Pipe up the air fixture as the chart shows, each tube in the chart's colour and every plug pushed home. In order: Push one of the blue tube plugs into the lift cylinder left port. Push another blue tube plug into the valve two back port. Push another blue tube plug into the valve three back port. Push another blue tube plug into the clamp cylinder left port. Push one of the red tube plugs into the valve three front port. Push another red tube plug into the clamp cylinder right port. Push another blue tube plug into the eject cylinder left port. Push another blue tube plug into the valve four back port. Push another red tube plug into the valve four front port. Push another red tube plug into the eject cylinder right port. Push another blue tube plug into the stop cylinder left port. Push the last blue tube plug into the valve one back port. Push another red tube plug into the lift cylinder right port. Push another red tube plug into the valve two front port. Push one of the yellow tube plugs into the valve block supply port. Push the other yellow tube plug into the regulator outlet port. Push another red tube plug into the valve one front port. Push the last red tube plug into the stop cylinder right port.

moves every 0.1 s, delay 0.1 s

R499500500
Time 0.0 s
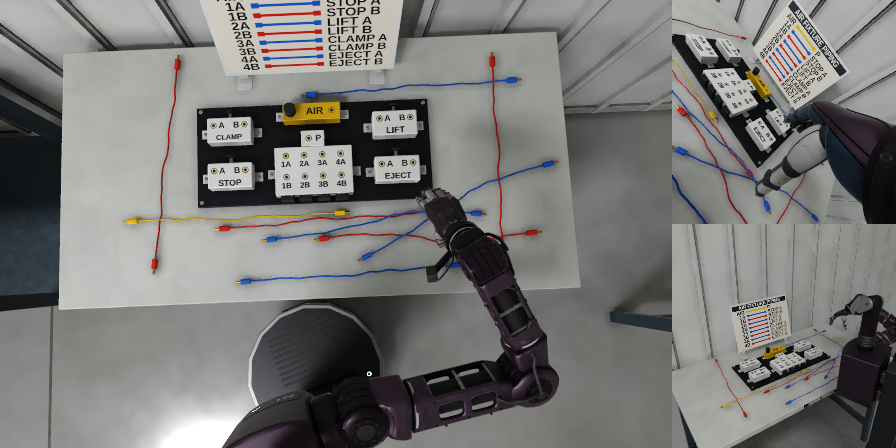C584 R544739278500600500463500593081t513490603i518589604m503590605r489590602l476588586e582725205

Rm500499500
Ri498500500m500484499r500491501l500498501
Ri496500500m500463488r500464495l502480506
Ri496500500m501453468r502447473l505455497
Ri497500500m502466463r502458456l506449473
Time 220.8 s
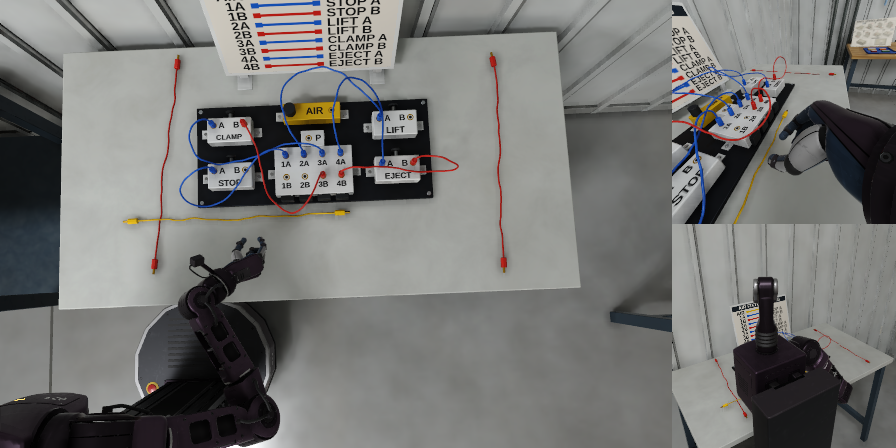C584 R447780270497571570600500504014t513521604i513558605m505536562r492534555l482533550e452752177

hold
hold
hold
hold
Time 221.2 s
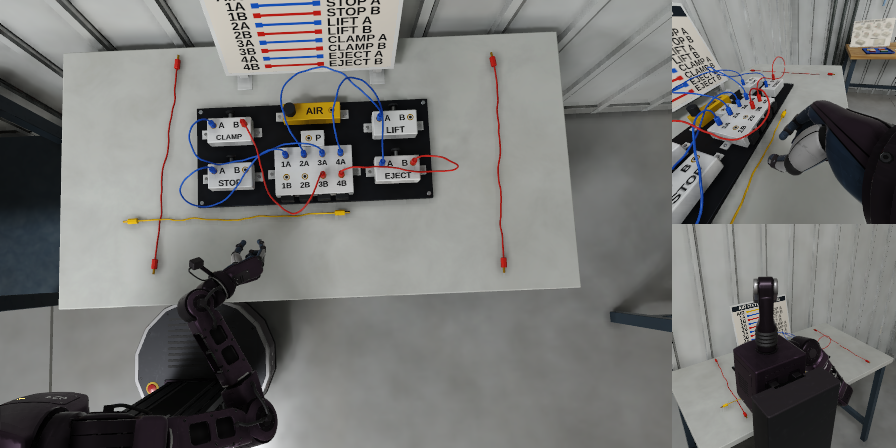C584 R447780270497571570600500503014t513521604i513558605m505536562r492534555l482533550e452752177

hold
R499500501
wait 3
R498489501e486509496
R498477501e468519492
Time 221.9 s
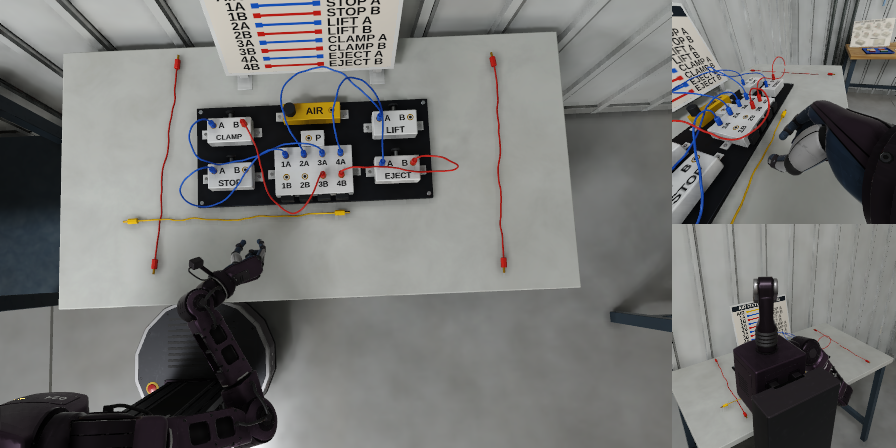C584 R447780270498571570600500503014t513521604i513558605m505536562r492534555l482533550e450753177

R498462501e439531494
R499455500e415536506
R499460500e412530518
R499470500e426518524
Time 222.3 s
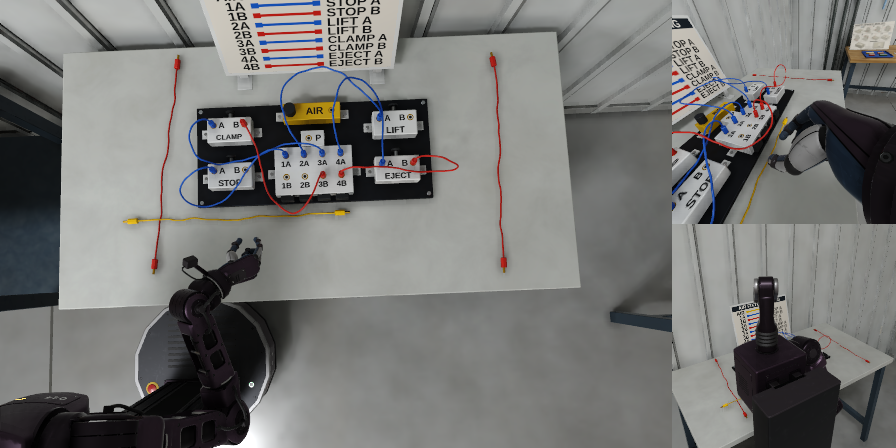C584 R446766270497571570600501504014t513521604i513558605m505536562r492534555l482533550e423765178

R500484501e456508518
Re480502509
R500499500
hold
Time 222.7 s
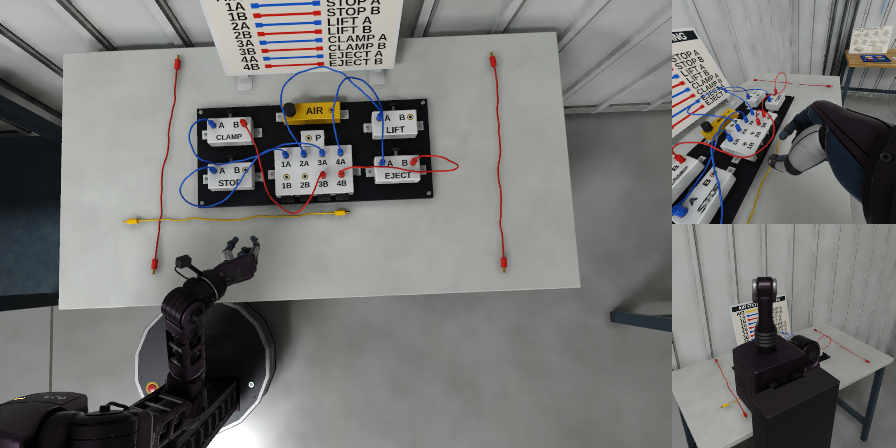C584 R447760270497571570600500504014t513521604i513558605m505536562r492534555l482533550e412767183

hold
hold
hold
B500498500
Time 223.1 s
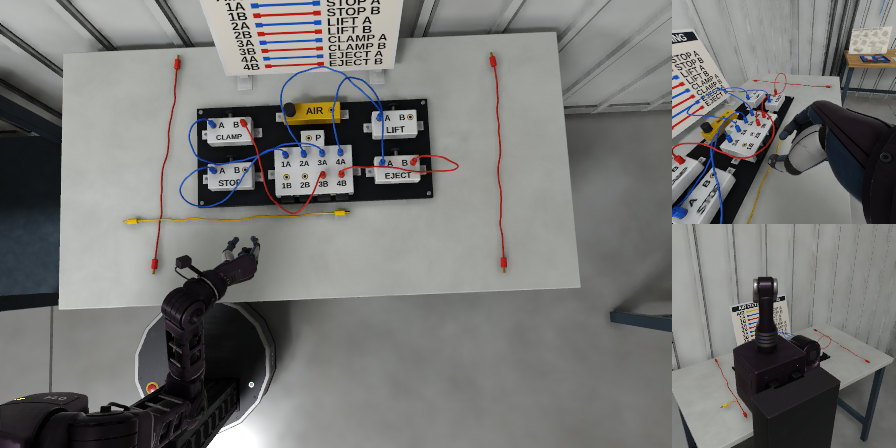C584 R447760270497571570600500503014t513521604i513558605m505536562r492534555l482533550e412767183

R499500500 B501494501
B502488502
B502483503
B503479504
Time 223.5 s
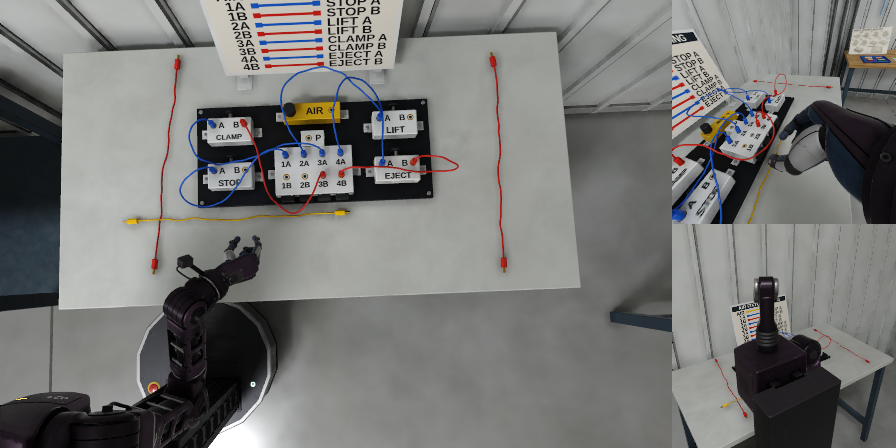C584 R449760271497571570600500504014t513521604i513558605m505536562r492534555l482533550e416767184

B504474504
B504469505
B505465506
B506461507
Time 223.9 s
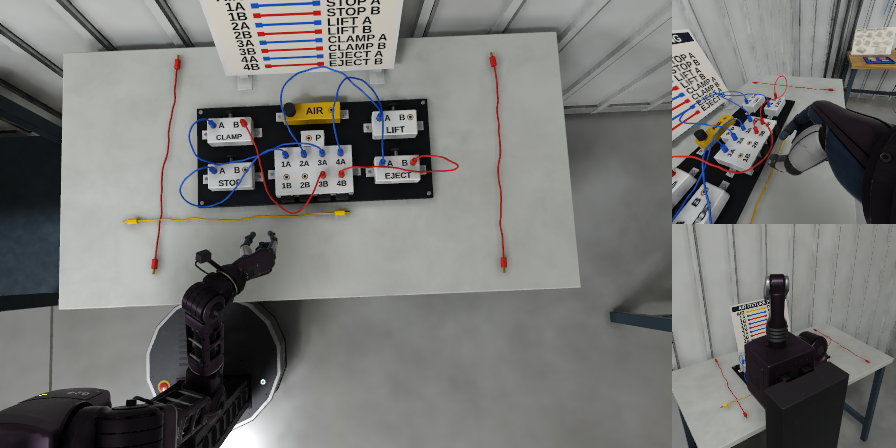C584 R459760274496571570600500505014t513521604i513558605m505536562r492534555l482533550e428767186

B506457507
B506453508
B507450508
B508447509
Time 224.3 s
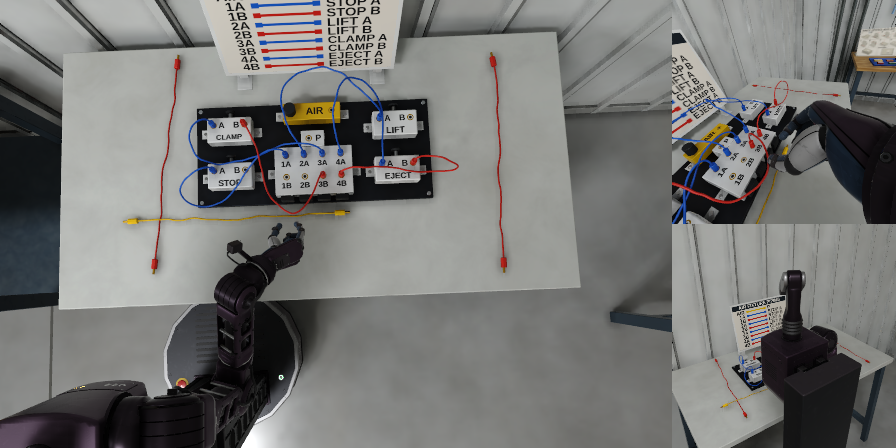C584 R475760279495571570600500507014t513521604i513558605m505536562r492534555l482533550e446767191

B508443509
B509441510
B509438510
B509436511
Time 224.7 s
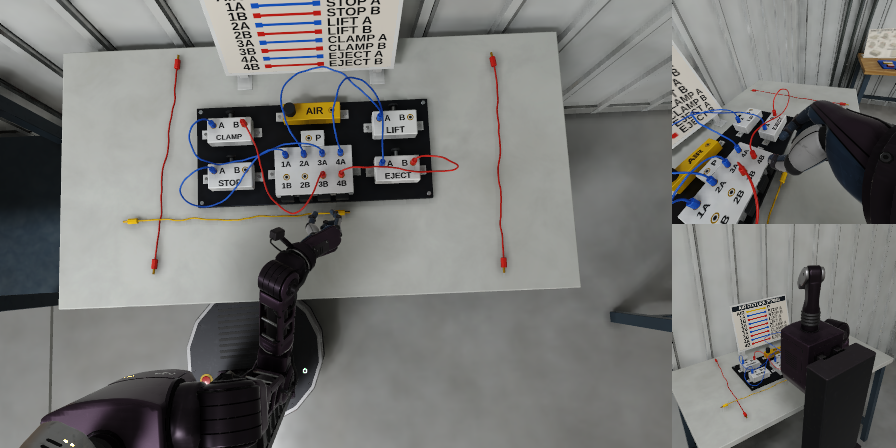C584 R495760286493571570599500510014t513521604i513558605m505536562r492534555l482533550e470767198

B510434511
B510432512
B510432511
B510431512
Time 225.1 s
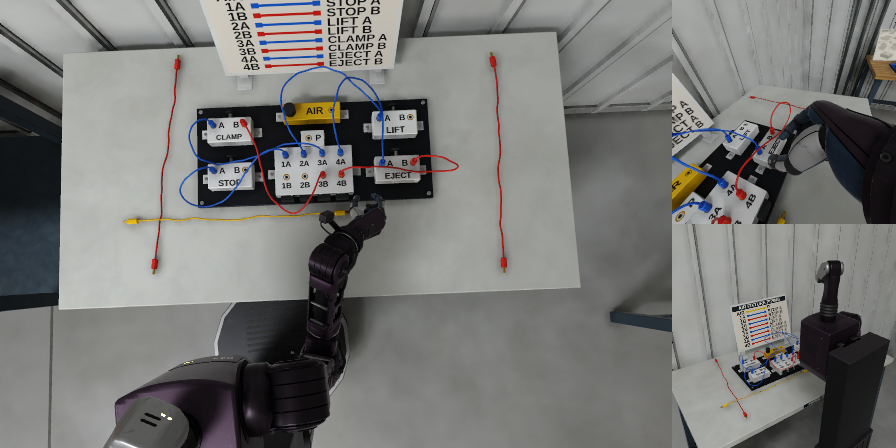C584 R519760295491571570599500513014t513521604i513558605m505536562r492534555l482533550e496767206

B510431512
B510430512
B510429511
B510430511
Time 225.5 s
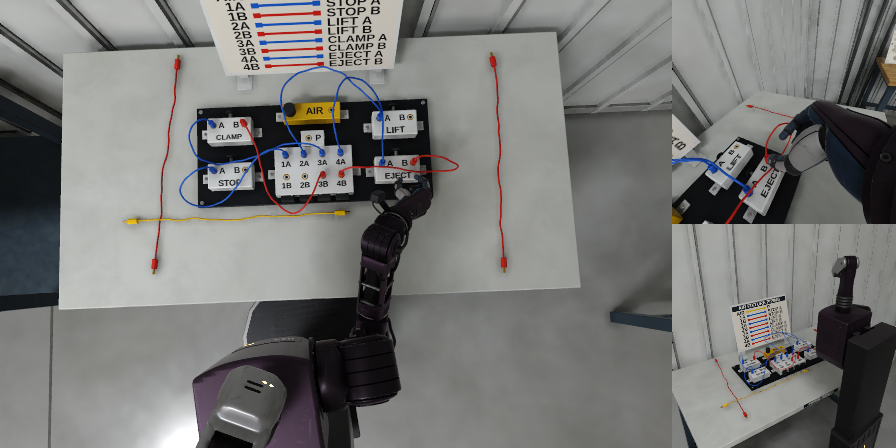C584 R543760305488571569599500517014t513521604i513558605m505536562r492534555l482533550e524767216

B510433511
B510433512
B510435511
B509436511
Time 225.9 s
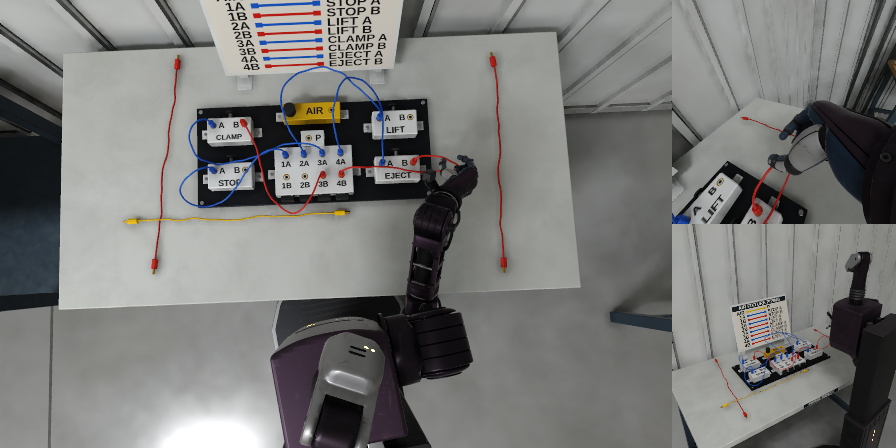C584 R566760316486571569598500520014t513521604i513558605m505536562r492534555l482533550e550767226

B509440510
B508442510
B508445509
B508447509
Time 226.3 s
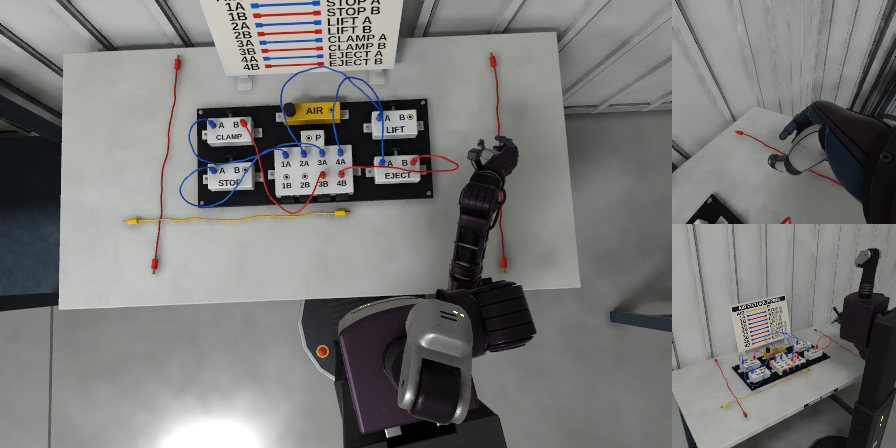C584 R587760327484571568597500523014t513521604i513558605m505536562r492534555l482533550e572767235

B507452508
B506456507
B506459507
B505463506
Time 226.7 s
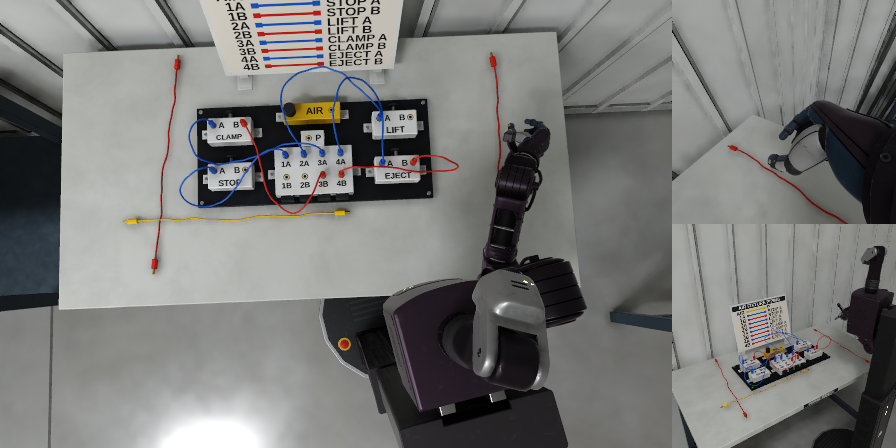C584 R603760335482571568597500525014t513521604i513558605m505536562r492534555l482533550e589767243

B505467505
B504472505
B503476504
B502481503
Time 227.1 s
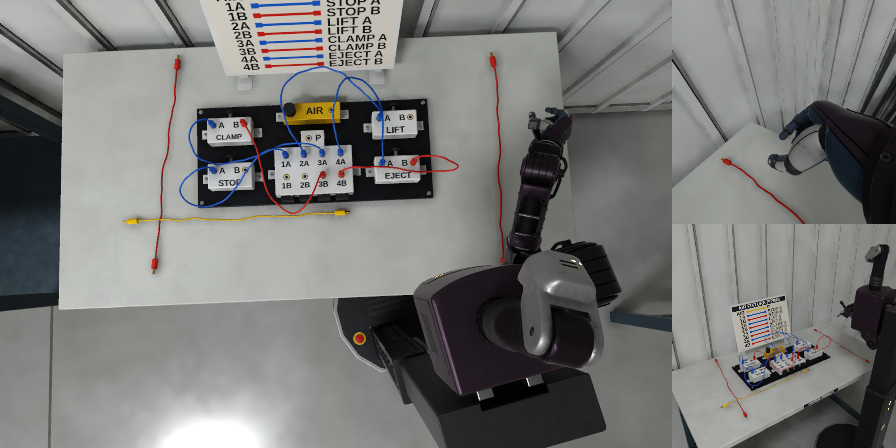C584 R613760341481571568596500526014t513521604i513558605m505536562r492534555l482533550e600767248

B502486502
B502491502
hold
hold
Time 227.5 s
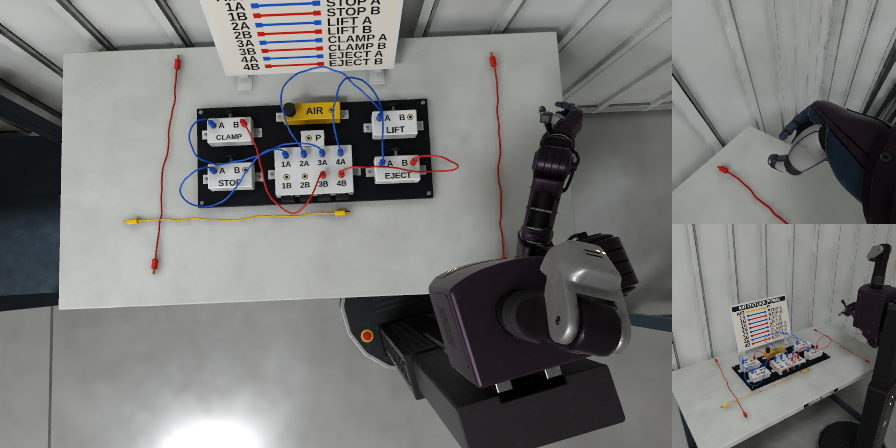C584 R617760343481571568596500527014t513521604i513558605m505536562r492534555l482533550e604767250

hold
hold
hold
hold
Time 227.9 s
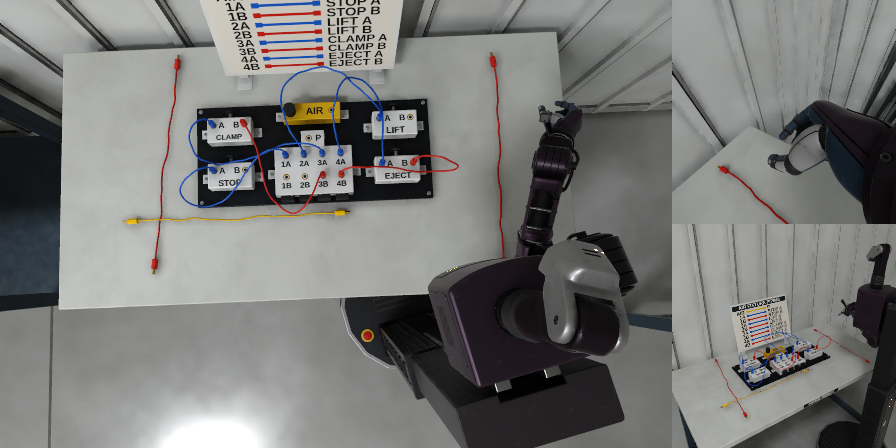C584 R617760343481571568596500527014t513521604i513558605m505536562r492534555l482533550e604767250

hold
hold
R495506507
R492514517499502500500
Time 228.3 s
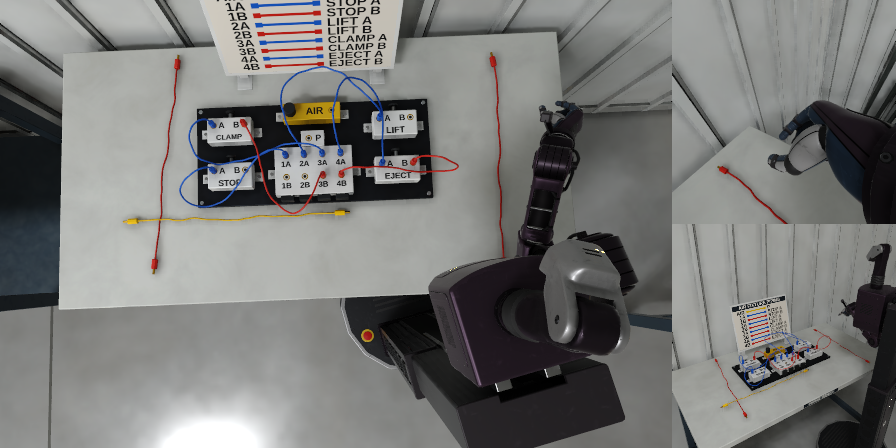C584 R617761344481571568596500527014t513521604i513558605m505536562r492534555l482533550e604767251

R487526530498503499500
R483535540497504499500
R481540547497504499500e482498533
R480543549498505500500e483495538
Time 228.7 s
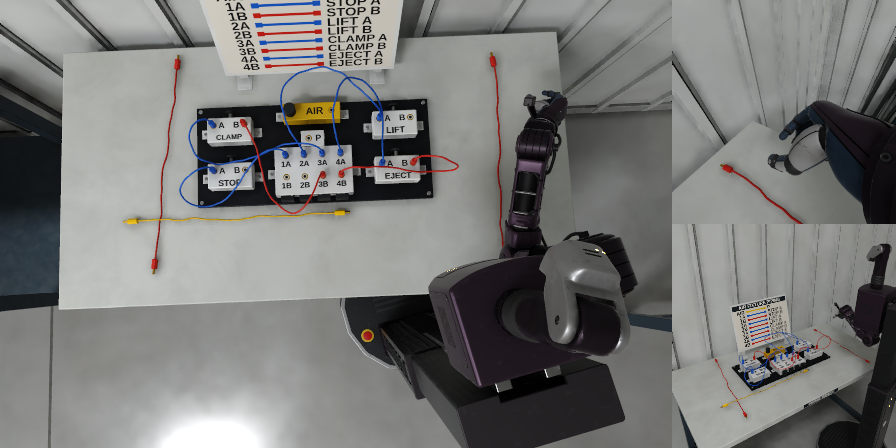C584 R612773358485573566597500522014t513521604i513558605m505536562r492534555l482533550e597767260

R480544549498505499500e484493541
R479546547498504499500e495490543
R482547542498503499500e510489543
R488548533e519488539
